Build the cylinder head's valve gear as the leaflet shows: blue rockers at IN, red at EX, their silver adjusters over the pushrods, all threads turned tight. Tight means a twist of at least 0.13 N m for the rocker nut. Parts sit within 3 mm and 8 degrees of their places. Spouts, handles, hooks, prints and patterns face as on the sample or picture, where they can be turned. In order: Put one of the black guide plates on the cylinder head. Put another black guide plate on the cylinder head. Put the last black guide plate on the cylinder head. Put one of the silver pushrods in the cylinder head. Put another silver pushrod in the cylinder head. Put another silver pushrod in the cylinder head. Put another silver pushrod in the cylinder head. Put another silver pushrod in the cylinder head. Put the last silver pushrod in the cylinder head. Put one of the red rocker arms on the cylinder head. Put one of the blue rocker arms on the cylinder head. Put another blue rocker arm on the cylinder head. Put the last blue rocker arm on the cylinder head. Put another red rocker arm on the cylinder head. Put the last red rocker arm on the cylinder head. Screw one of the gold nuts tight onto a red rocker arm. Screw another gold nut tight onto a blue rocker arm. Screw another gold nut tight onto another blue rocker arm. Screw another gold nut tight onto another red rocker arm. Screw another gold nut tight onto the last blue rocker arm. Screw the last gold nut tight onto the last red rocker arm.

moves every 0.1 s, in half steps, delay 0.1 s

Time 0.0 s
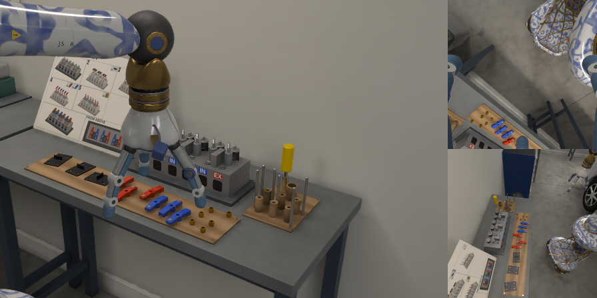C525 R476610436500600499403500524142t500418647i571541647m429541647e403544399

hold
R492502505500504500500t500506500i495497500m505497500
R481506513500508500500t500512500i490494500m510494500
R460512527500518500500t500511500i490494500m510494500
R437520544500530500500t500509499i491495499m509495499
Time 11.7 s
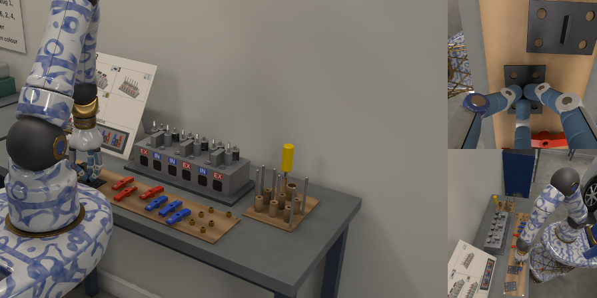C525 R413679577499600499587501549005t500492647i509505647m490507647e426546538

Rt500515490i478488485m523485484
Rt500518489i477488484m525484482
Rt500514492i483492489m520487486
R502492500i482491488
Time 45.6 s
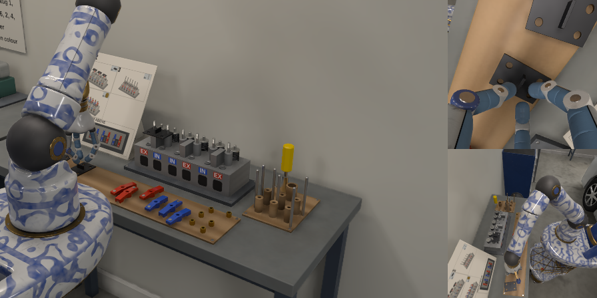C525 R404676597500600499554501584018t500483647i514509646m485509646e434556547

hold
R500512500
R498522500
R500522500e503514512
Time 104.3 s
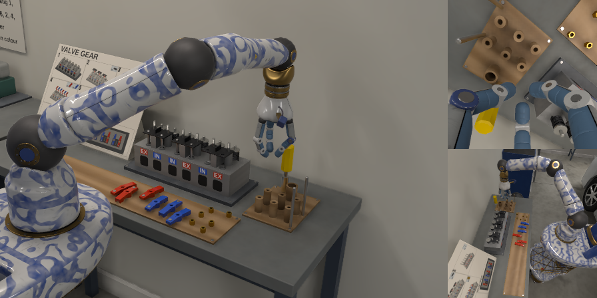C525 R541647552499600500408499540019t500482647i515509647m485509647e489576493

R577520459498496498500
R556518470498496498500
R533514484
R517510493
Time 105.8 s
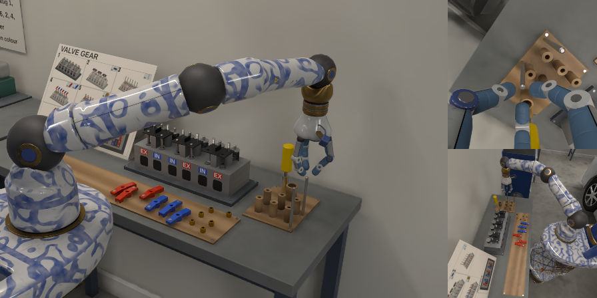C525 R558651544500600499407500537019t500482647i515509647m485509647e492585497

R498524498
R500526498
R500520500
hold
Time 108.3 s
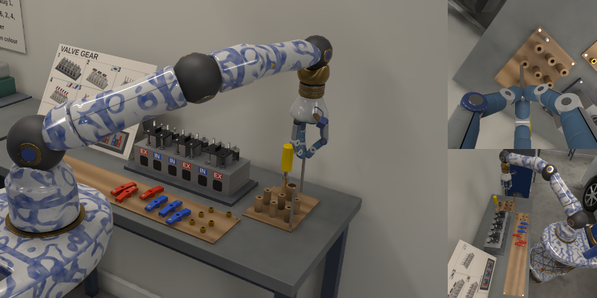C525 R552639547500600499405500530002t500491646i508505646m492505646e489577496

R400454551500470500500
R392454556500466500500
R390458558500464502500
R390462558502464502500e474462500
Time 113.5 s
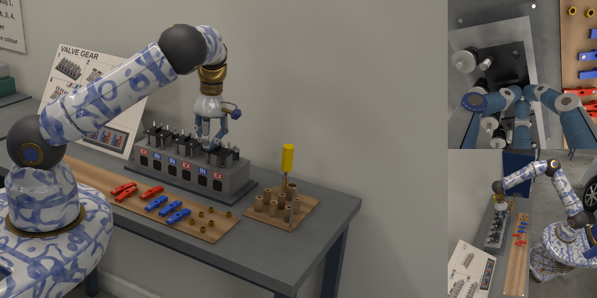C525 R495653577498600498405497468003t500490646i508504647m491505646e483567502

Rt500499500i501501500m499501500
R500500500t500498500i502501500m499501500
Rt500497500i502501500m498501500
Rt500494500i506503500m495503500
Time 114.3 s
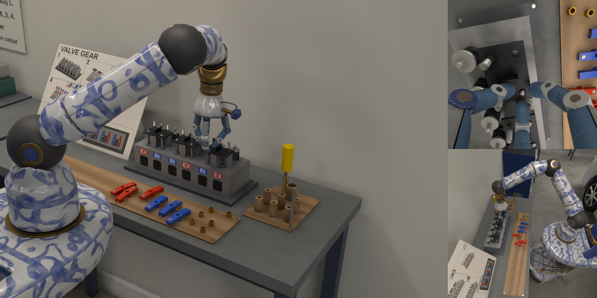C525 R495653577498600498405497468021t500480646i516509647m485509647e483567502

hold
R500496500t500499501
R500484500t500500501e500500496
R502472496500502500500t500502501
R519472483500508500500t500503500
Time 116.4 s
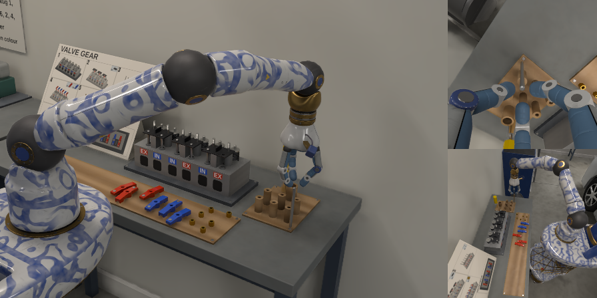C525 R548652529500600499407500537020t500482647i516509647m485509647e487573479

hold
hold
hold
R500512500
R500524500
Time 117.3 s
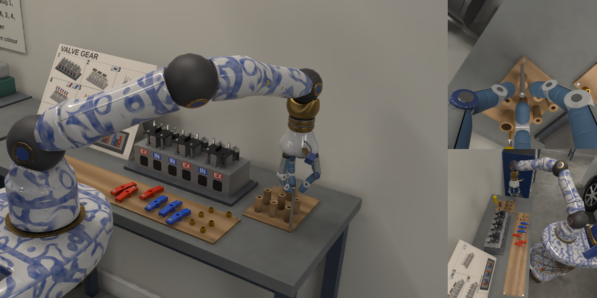C525 R548657530500600499407500537020t500482647i516509647m485509647e489576478

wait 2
Rt500503500i497499500m502498500
Rt500506500i495497500m504497500
Rm504497500
Rt500506500i495497500m505497500
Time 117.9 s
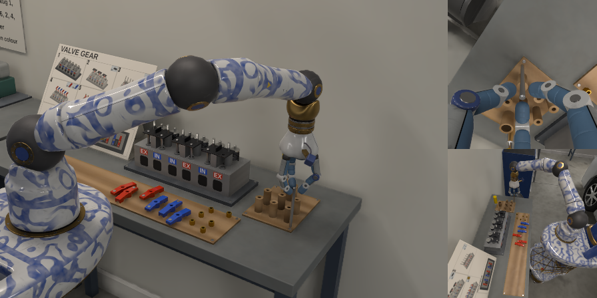C525 R548657530500600499407500537014t500486647i513508647m487507647e489576478

Rt500506500i495497500m505498500
Rt500506500i495497500m505498500
Rt500506500i494497500m505497500
Rt500504497i494497496m506496496
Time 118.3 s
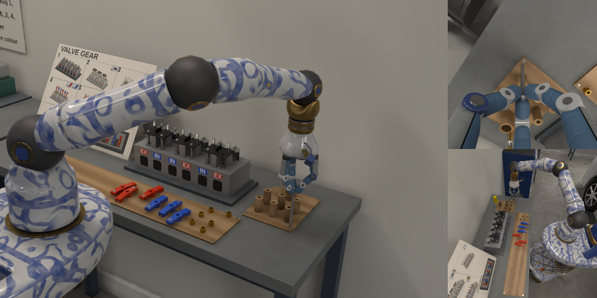C525 R548657530500600499407500537004t500491648i509505648m491506648e489576478

Rt500507495i489493492m511493493
Rt500511493i485491489m515491489
R500498500m514492491
R500482500i486493491m514493491
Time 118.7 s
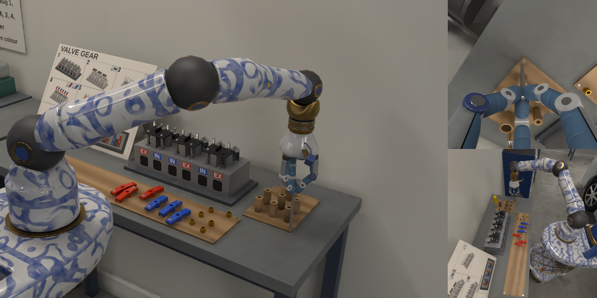C525 R548657530500600499407500537002t500492647i508504647m492504647e489576478

R500462500
R500442500
R496434502
R483442517
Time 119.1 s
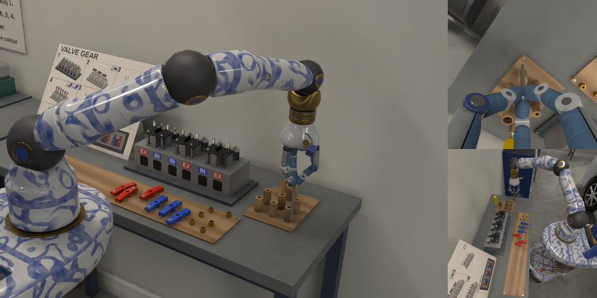C525 R549647530500600499407500537002t500492647i508504647m492504647e486571479

R466454534
R440456556
R421452575e476462520
R412452582
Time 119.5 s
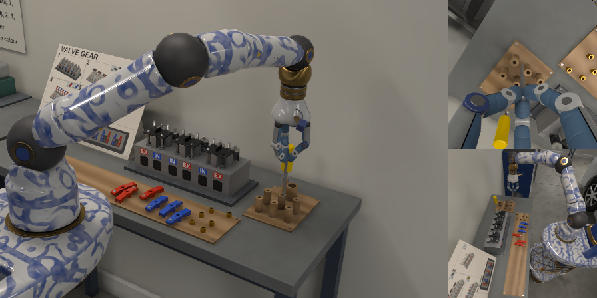C525 R539636539500600499407501537002t500492647i508504647m492505647e482563482

R412454584502500502500
R412456584
R412460584
R421468575e481484539
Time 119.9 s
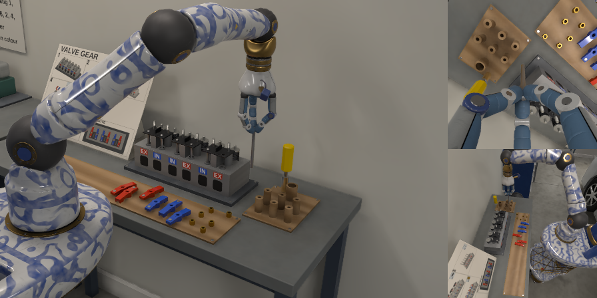C525 R519626558500600500407500537002t500492647i508505647m492505647e475555491

R433476561
R457488541
R474498526
R489500511
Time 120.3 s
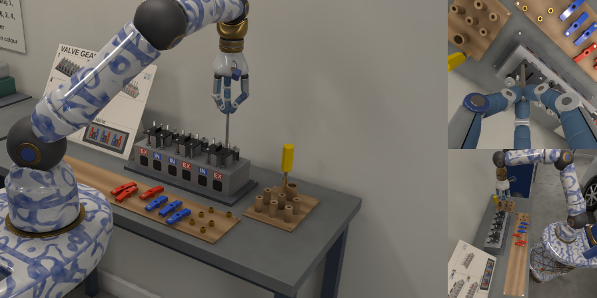C525 R507622570500600500407500537002t500492647i508505647m492505647e473554497

hold
hold
hold
R502512500
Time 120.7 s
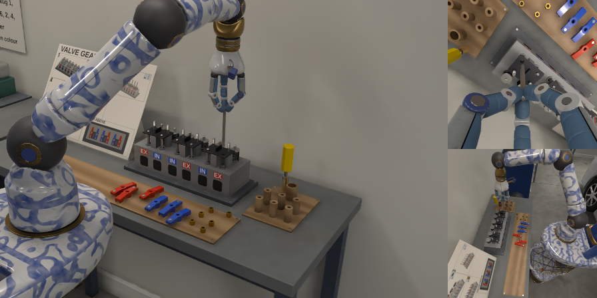C525 R506622571500600500407500537002t500492647i508505647m492505647e473554497

R502522500
R502524500498500500500
R500520498
R500516498
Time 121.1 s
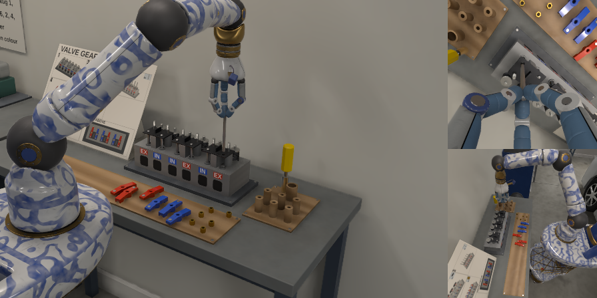C525 R506627571500600499407500537002t500492647i508505647m492505647e474555497

R500514500
R500512500
R500510500
hold
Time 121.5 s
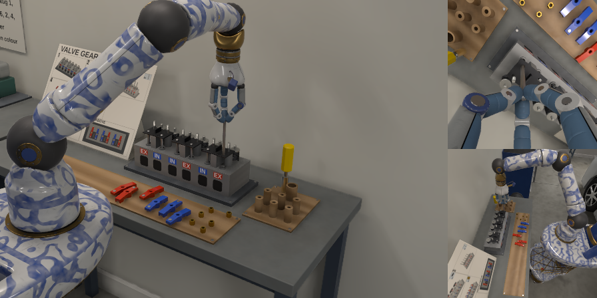C525 R506630571500600499407500537002t500492647i508505647m492505647e475556497

hold
R500500500
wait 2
R500510500
R500522500
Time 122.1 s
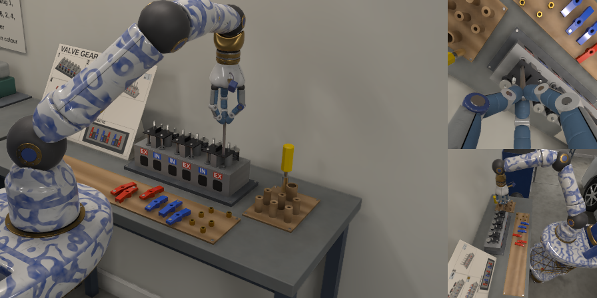C525 R506631571500600499407500537002t500492647i508505647m492505647e475556497

R500532500
R500538500
R500544500e516518499
R500550500
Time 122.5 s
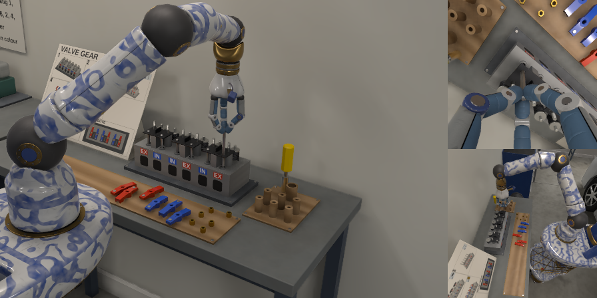C525 R506640571500600499407500537002t500492647i508505647m492505647e477559498

R500552500
R500548500
R500540500
R498530500
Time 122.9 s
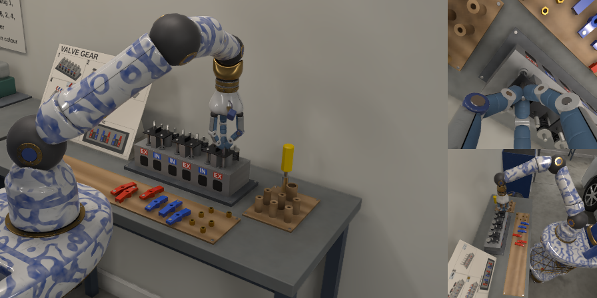C525 R506650571499600499407500537002t500492647i508505647m492505647e480562499

R500518500
R500510500
hold
hold
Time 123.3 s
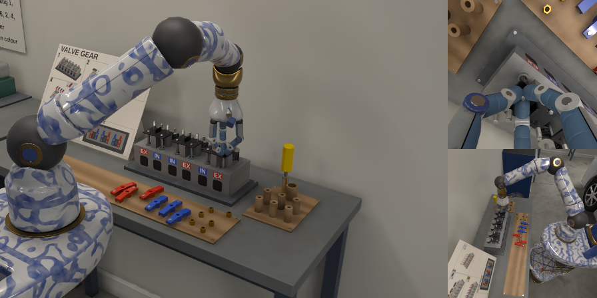C525 R506653571500600499407500537002t500492647i508504647m492505646e481563499

Rt500508496i489495494m511495494
Rt500503499i496498498m504498498
Rt500499500i501500500m499500500
Rt500499500i501501500m499500500
R500500500t500498500i501501500m499501500
Rt500498500i502501500m498501500
Rt500493500i505503500m495503500
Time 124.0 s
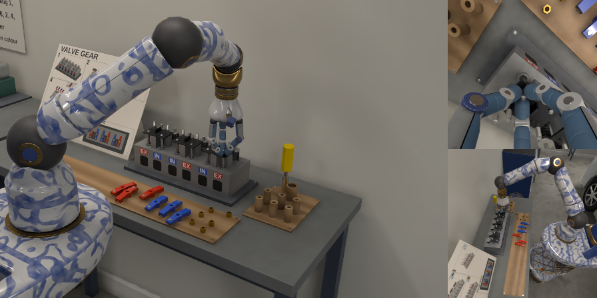C525 R506653571500600499407500537006t500490647i510506647m490506647e481563499

Rt500487499i511506499m489506499
Rt500485500i511506500m489507500
Rt500491500i507504500m493504500
Rt500497500m495503501
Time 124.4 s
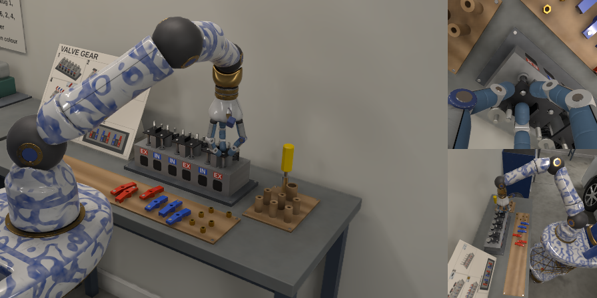C525 R506653571500600499407500537028t500476647i520511646m482510646e481563499

Rm496503501
Rm496504501
hold
R500496500m496505501
R498484500m496505502
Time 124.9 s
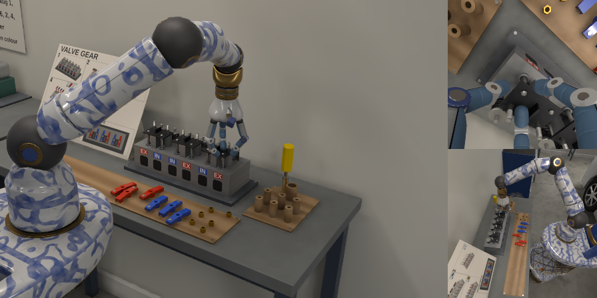C525 R506653570499600499407500537032t500475646i521512647m479511646e481563499

R494470500500498500500
R478472496500488500500m499502501
R455482491500476500500m501499500
R429510487500466500500m502498499e491486479
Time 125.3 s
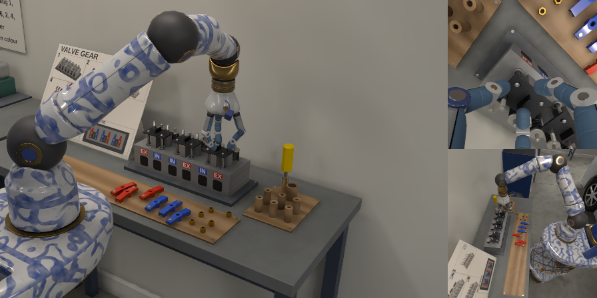C525 R501648570500600500404500528035t500475646i521512647m477515647e478559497

R409540486500456500500
R403558483500452502500
R401566483500452502500m501499500
R407568485500456500500
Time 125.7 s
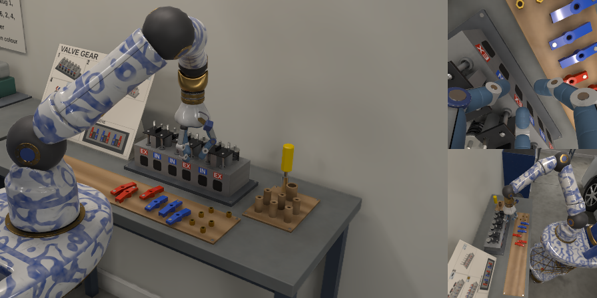C525 R479659566500600500400500493033t500475646i521512647m478513647e477558495

R413568486500458500500
R429562487500466502500e514522523
R445552490500474502500
R466536494500484502500
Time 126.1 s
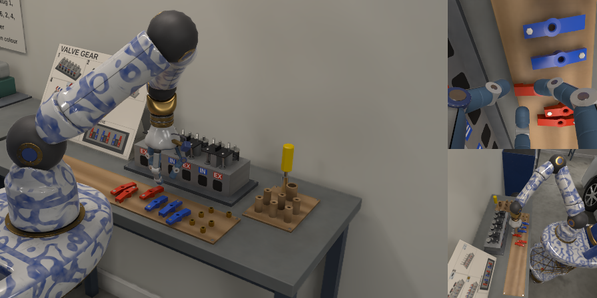C525 R463673564500600500406500467033t500475646i521512647m479512647e479562501

R482524497500490500500
R494510498
hold
hold
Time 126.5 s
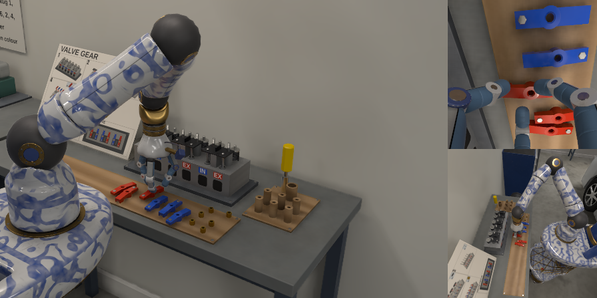C525 R461676563500600500407500463033t500475646i521512647m479512647e480563503

hold
R500512502
R500524502
R500524500
R500520498
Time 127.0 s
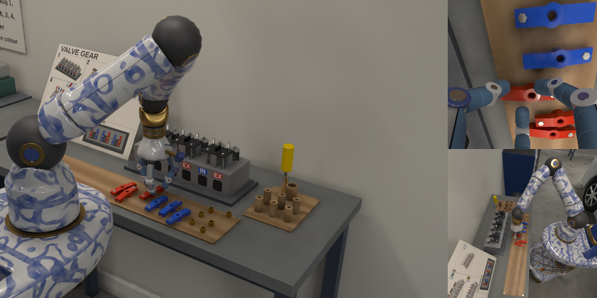C525 R461679563500600499407499463033t500475646i521512647m479512647e481565505

hold
hold
hold
R500500500t500502500i497499500m503498500
Rt500505500i495498500m505497500
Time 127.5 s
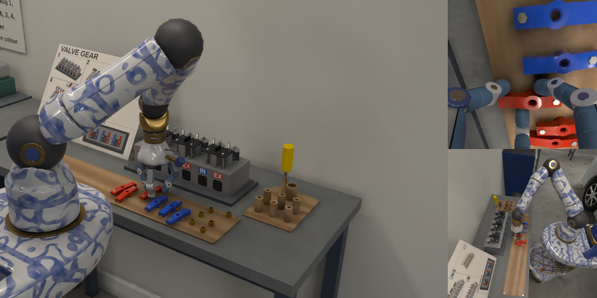C525 R461681563500600500407499463033t500475646i521512647m479512647e481565505

hold
Rt500505500i496497500m505497500
Rt500505500i499500500m501500500
Rt500501500i498499499m502499499
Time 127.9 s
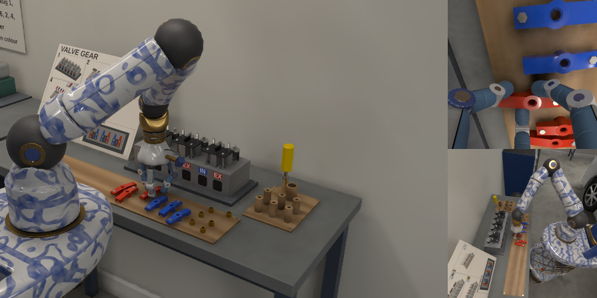C525 R460681563500600500407499463024t500480647i518510647m482510647e481565505

Rt500502499i493497497m507496497
hold
R500498500t500503499m508496497
R500486500
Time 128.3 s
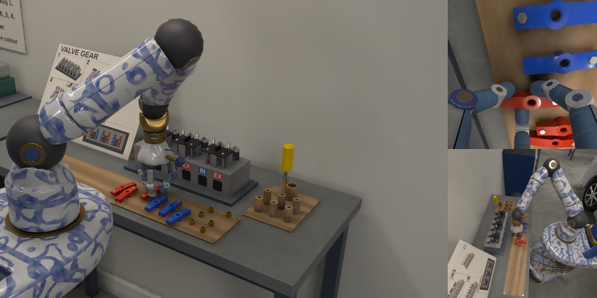C525 R461681563500600500407499463022t500481646i517509647m482509647e481565505

R500470502i494499498
R504440504
R509414509e483468461
R523400520500498500500m507497497
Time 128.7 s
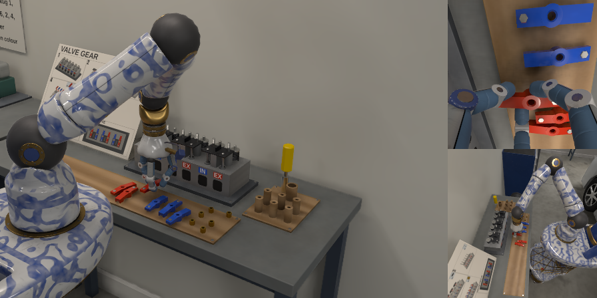C525 R461671564500600500407500463022t500482647i517509647m483509647e478560500

R538396535500496502500
R550404552500494502500
R562418561500494500500
R571436569500494500500
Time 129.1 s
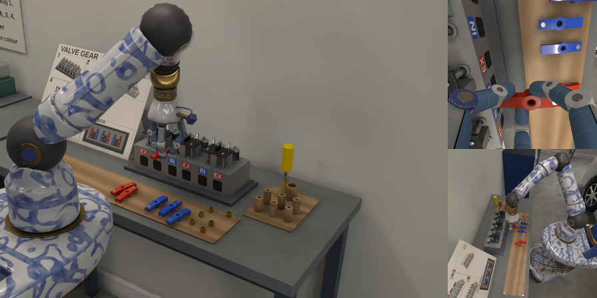C525 R471650573500600500408500460022t500482647i517509647m482509647e476557498

R577454576500492500500e520538552
R569480567500492500500
R558498554
R539508537500498498500
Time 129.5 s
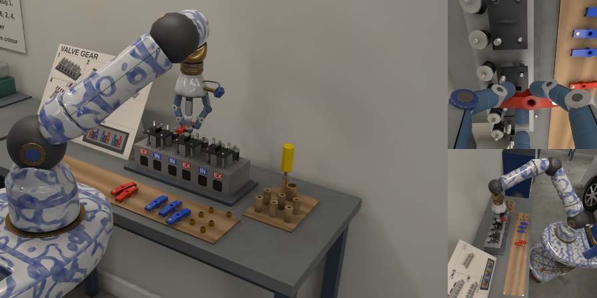C525 R486642587498600500411498455022t500482647i516509647m482509647e480566510

R521516520500498498500
R508512507
hold
hold
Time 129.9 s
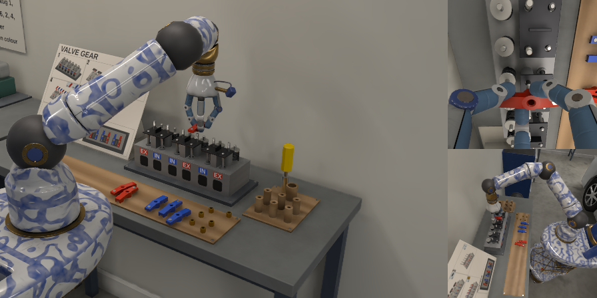C525 R490644591499600499411499454022t500482647i516509647m482509647e480568512

R500504500502500498500
R500510500504502498500
R500512500
R502512500
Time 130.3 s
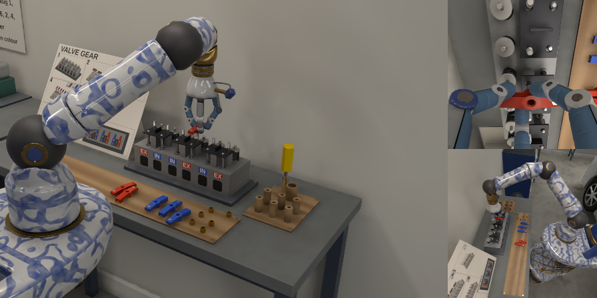C525 R490646591500600501411501455022t500482647i516509647m482509647e481568512

R500516500
R500518500
R500520500
R500520500
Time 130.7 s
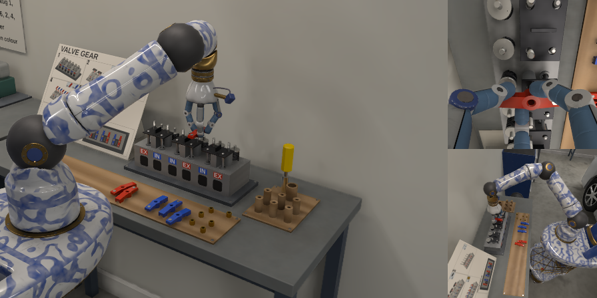C525 R490650591500600501411501455022t500482647i516509647m482509647e482570512

R500516500
R500510500i494500498m508498497
R500504500
hold
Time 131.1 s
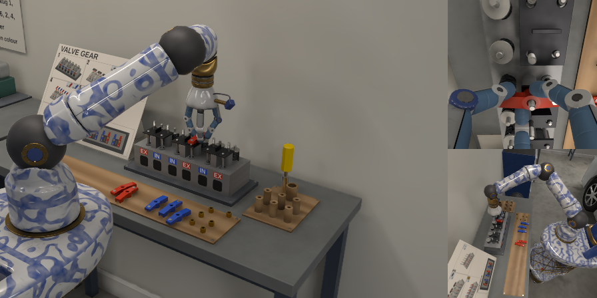C525 R490653591500600501411500455022t500482647i516509647m483510647e482571512

hold
Rt500501499i497500499m504499498
Rt500499500i500499500m500499500
Ri501500500m499500500
Rt500498500i501501500m499501500
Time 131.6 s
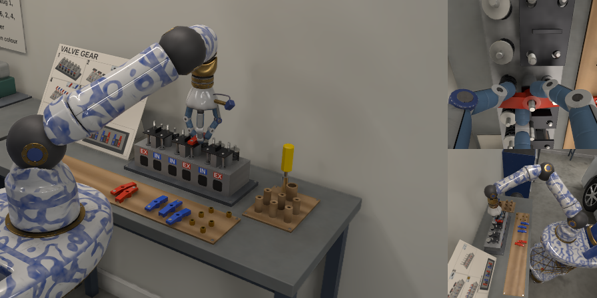C525 R490653591500600501411500455023t500481646i517509647m482510647e482571512

Rt500498500i502502500m498501500
Rt500497500i503502500m498502500
Rt500496500i503502500m497502500
Rm498501500
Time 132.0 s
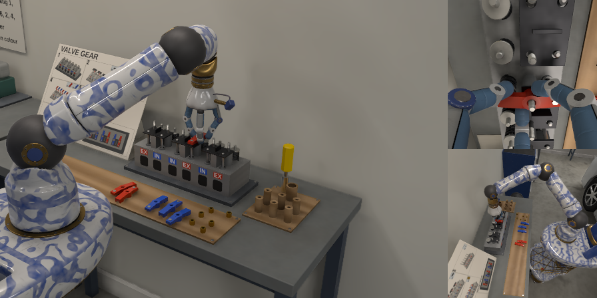C525 R490653591500600501411500455028t500479646i519511647m480511647e482571512

Ri501501500m499501499
Rm500500499
hold
hold
R500490500
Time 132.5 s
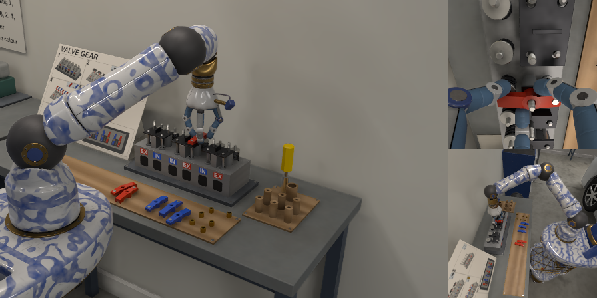C525 R490653591500600501411500455032t500476646i521512647m478512646e482571512

R500472500
R491460487e495482482
R478456464
R464474435
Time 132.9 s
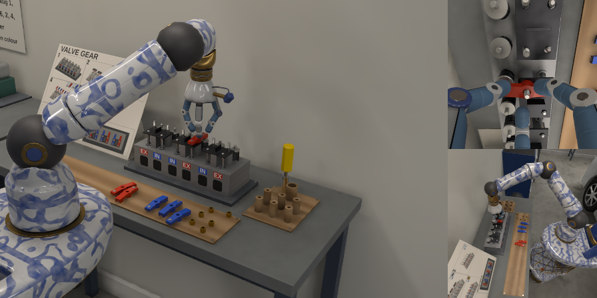C525 R488645588500600502411501455032t500476646i521512647m478512646e481566508

R450510412
R445542404498498502500e491472429
R443562404e494484437
R446574412498500502500e495490452
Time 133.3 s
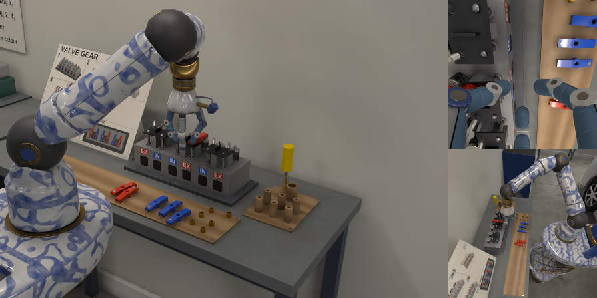C525 R476653568500600501411501454032t500476646i521512647m478512646e478558492

R452580418e498496468
R459580429e503504482
R468576446498498502500e510512497
R478562466e511516509
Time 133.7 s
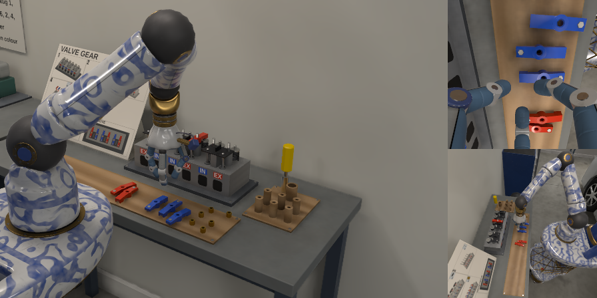C525 R466670552499600500411500454032t500476646i521512647m478512646e478559488

R489542483e511514511
R496522494e507510509
R500508498e504504504
R500502500e500500502
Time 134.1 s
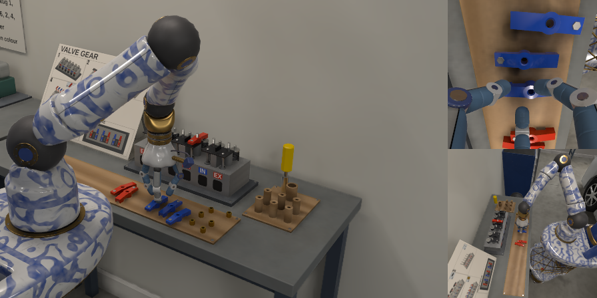C525 R465676550499600500411499454032t500476646i521512647m478512646e480561490

hold
hold
R500512500
R500524500
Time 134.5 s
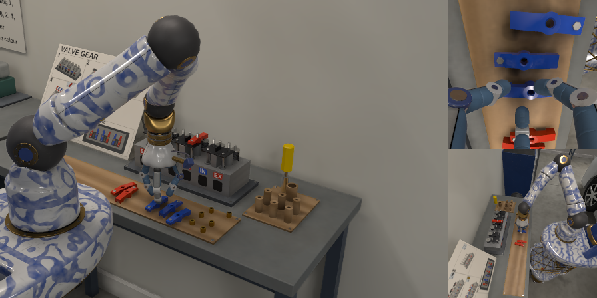C525 R465677550499600500411499454032t500476646i521512647m478512646e480561490

R500524502
R500518500
R500510500
hold
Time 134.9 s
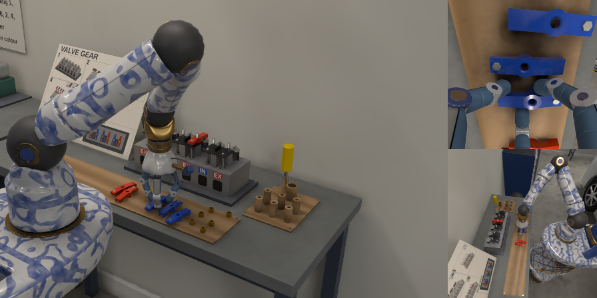C525 R465681550499600500411499454032t500476646i521512647m478512646e482564493

hold
Rt500502500i497499500m502499500
Rt500505500i495497500m504498500
hold
Rt500505500i495497500m504498500
Rt500505500i495497500m504498500
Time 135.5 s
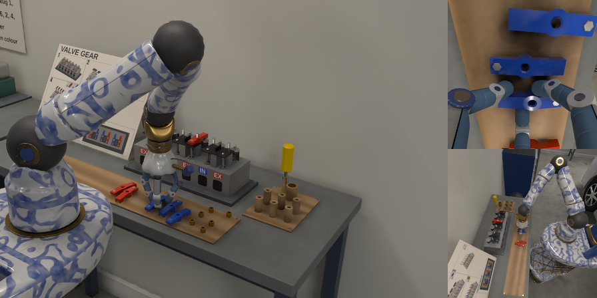C525 R465681550499600500411499454025t500480646i518510647m481511647e482564493

Rt500505500i499500500m500501500
Rt500501499i496498498m504498498
Rt500502498i493497496m507496496
R500498500
